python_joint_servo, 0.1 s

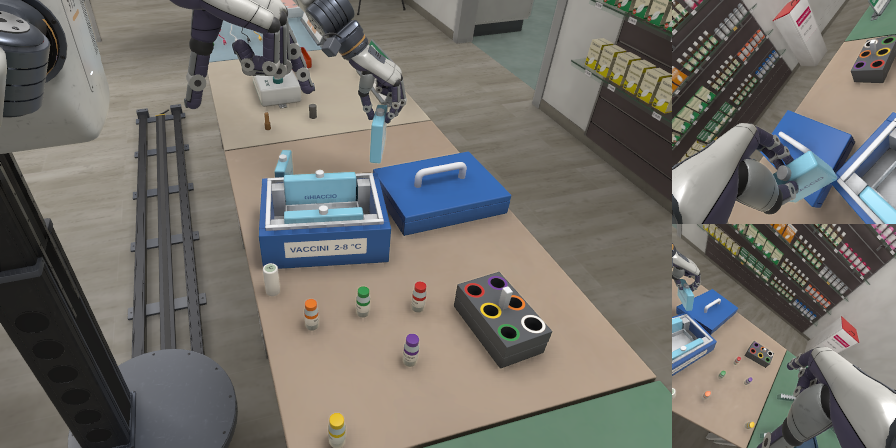R joints 65 107 -25 130 -76 83 -148, 342 -387 498, 0 0 -100, 100 0 0, 72, tips 15 -12 123, 15 105 124, 6 44 74, -10 40 67, -21 39 60. L joints 102 20 -122 87 69 -38 59, 638 25 220, 0 0 -100, -91 42 0, 19, tips 15 -30 124, 23 -63 125, 6 -64 125, -10 -42 57, -22 -41 51. Torso joints 854. Base. Camera 295 -889 728, 20 75 -64, 96 -27 -1
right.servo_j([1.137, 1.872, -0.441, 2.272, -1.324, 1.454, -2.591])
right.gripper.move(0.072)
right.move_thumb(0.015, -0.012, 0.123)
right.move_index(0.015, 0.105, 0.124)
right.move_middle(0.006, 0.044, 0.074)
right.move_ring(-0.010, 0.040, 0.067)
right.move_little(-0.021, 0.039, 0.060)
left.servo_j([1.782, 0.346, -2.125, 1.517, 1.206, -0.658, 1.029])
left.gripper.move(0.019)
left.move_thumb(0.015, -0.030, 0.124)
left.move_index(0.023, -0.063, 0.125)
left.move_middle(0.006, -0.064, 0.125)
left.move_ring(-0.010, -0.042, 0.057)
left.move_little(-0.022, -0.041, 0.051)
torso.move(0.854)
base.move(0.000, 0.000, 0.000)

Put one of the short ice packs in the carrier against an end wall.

right.servo_j([1.140, 1.875, -0.446, 2.274, -1.323, 1.450, -2.592])
right.move_index(0.015, 0.106, 0.124)
right.move_ring(-0.010, 0.040, 0.066)
left.servo_j([1.767, 0.226, -2.076, 1.560, 1.080, -0.829, 1.336])
left.gripper.move(0.004)
left.move_thumb(0.017, -0.051, 0.117)
left.move_index(0.022, -0.051, 0.121)
left.move_middle(0.005, -0.053, 0.121)
left.move_ring(-0.010, -0.043, 0.056)
left.move_little(-0.021, -0.041, 0.051)
